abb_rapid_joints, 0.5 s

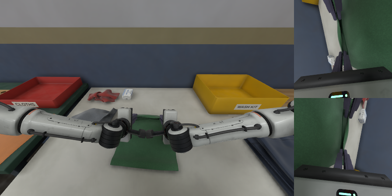R joints 88 29 -111 117 17 -76 18, 567 -80 27, 84 6 -54, 54 -4 84, 5. L joints 90 31 -114 115 16 -67 15, 576 66 26, 83 -16 -54, -54 3 -84, 6. Torso joints 283. Base. Head 0 36. Camera 158 0 448, 81 0 -58, 0 -100 0
T_ROB_R: MoveAbsJ [87.5,29.5,-111.3,116.7,17.5,-76.4,18.2], vmax, fine, tool0;
T_ROB_R: g_MoveTo 5.4;
T_ROB_L: MoveAbsJ [89.7,31.0,-113.5,115.3,16.5,-66.8,15.3], vmax, fine, tool0;
T_ROB_L: g_MoveTo 6.0;
Set_torso [282.6];
Set_base [0.0,0.0,0.0];
Set_head [0.1,35.6];

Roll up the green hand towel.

T_ROB_R: MoveAbsJ [88.3,29.9,-110.7,117.5,18.4,-76.8,17.7], vmax, fine, tool0;
T_ROB_R: g_MoveTo 4.7;
T_ROB_L: MoveAbsJ [90.6,31.4,-113.1,116.0,17.8,-67.1,14.6], vmax, fine, tool0;
T_ROB_L: g_MoveTo 1.0;
Set_base [0.1,0.0,0.0];
Set_head [0.0,35.6];
